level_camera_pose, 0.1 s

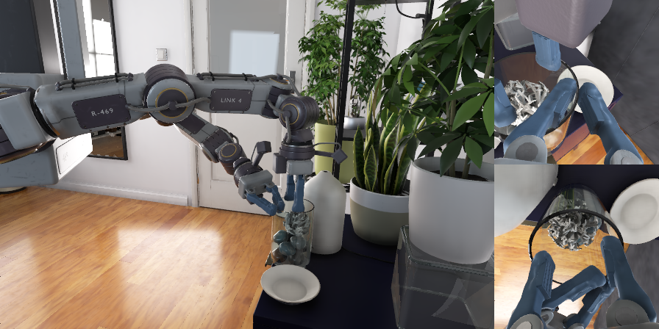R 99 240 593, 0 100 -1, 14 -1 -99, 45. L 59 250 577, 51 36 -78, -86 11 -51, 2. Base. Camera 1023, 0 27 96, 100 -1 0
R525560398500600499514499401045 L515562394551536422414511449002 B500500500

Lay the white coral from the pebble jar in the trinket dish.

R525564398500600499514500401049 L515562394551536422414511449000
